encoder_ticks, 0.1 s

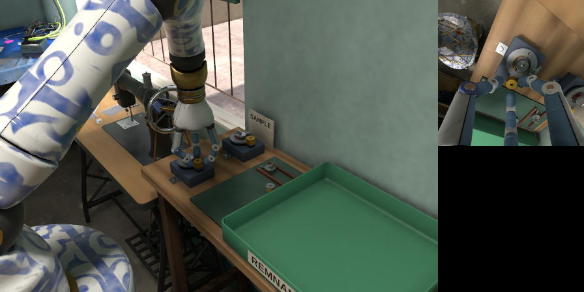R joints 6 49 42 96 -40 51 57, 516 193 67, 0 0 -100, 100 -8 0, 29, tips 0 -23 147, 19 11 146, -20 11 147. Torso joints 518. Base. Camera 47 -451 588, 54 65 -53, 75 -66 -5
2118,2601,2523,3143,1590,2628,2695,29,0,-23,147,19,11,146,-20,11,147,518,0,0,2048

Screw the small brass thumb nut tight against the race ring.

2157,2633,2587,3144,1526,2655,2434,30,0,-22,146,19,11,147,-20,11,147,519,0,0,2048
